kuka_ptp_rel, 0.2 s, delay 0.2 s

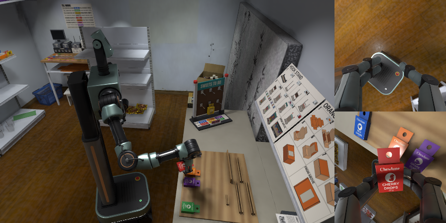R joints 9 53 91 76 -101 85, 431 -421 920, -6 39 -92, 16 -91 -40, 50, tips 0 -34 145, 12 33 146, -12 33 146. L joints -54 10 133 0 -99 -142, 53 292 771, -34 14 -93, 82 52 -22, 39, tips 0 29 146, 12 -28 146, -12 -28 147. Torso joints 742. Base. Camera 171 -1271 1878, 17 82 -55, 98 -22 -3

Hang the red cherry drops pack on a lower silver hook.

R: PTP_REL {A1 -0.04, A2 -0.03, A3 0.14, A4 0.16, A5 0.01, A6 -0.39}
R: GRIP(35.4)
L: GRIP(39.6)
